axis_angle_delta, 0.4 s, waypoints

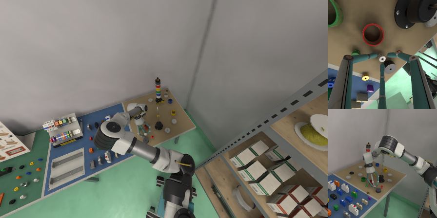R 405 -429 25, -26 20 -95, -75 58 33, 36, tips 0 -25 199, 21 12 199, -21 12 199. Base. Head -74 53. Camera 131 -78 947, 17 -58 -80, -96 -28 0

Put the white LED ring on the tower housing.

position: -0.1 0.0 -0.3; rotation: 0.87 -0.16 0.47 0.4; gripper: 3.0; thumb: 0.0 0.5 0.0; index: -0.4 -0.2 0.0; middle: 0.4 -0.2 0.0
base: 0.0 0.0 0.0
